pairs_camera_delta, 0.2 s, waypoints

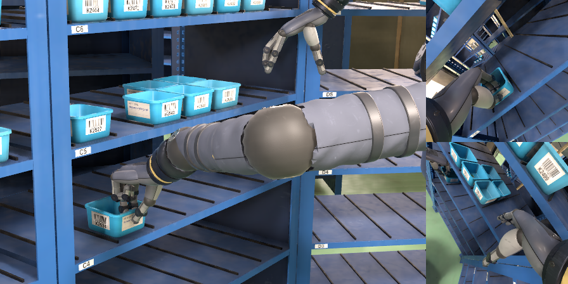R 180 -162 1564, -2 97 23, -99 -5 13, 96, tips 15 -12 123, 21 106 124, 4 106 125, -13 107 122, -28 104 102. L -146 134 1315, -24 88 40, 67 45 -58, 0, tips 15 -40 124, 23 -55 124, 5 -52 124, -10 -43 56, -22 -41 51. Camera 1263, 2 -97 -24

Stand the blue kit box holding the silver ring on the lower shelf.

R: position x=+0 y=+0 z=-1 | L: position x=-1 y=+2 z=+0 rotation rx=-0.1 ry=+0.0 rz=-0.1 thumb thumb_x=+1 thumb_y=+0 thumb_z=+0 index index_x=+0 index_y=+1 index_z=+0 middle middle_x=+0 middle_y=+1 middle_z=+0 ring ring_x=+1 ring_y=+1 ring_z=+0 little little_x=+0 little_y=+0 little_z=+0
